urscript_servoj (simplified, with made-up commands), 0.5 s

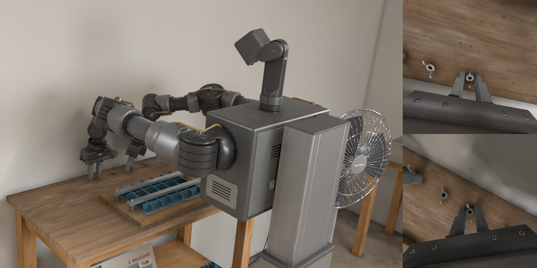R joints 90 -9 -115 40 -56 15 106, 696 15 15, 22 19 -96, 65 -76 0, 21. L joints 92 4 -115 42 -67 14 133, 707 167 15, 15 0 -99, -2 100 0, 23. Torso joints 711. Base. Camera -739 1078 808, 66 -67 -33, -69 -72 8
right: servoj([1.5780, -0.1625, -2.0059, 0.6937, -0.9860, 0.2646, 1.8514])
right: rq_move(206)
left: servoj([1.5970, 0.0717, -2.0023, 0.7312, -1.1759, 0.2364, 2.3219])
left: rq_move(202)
set_torso([0.711])
set_base([0.000, 0.000, 0.0000])

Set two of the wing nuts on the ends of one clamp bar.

right: servoj([1.6034, -0.1430, -1.9980, 0.7480, -1.0019, 0.2640, 1.8317])
right: rq_move(255)
left: servoj([1.6197, 0.1077, -1.9787, 0.8139, -1.1873, 0.2107, 2.3253])
left: rq_move(254)
set_base([0.000, 0.000, -0.0001])
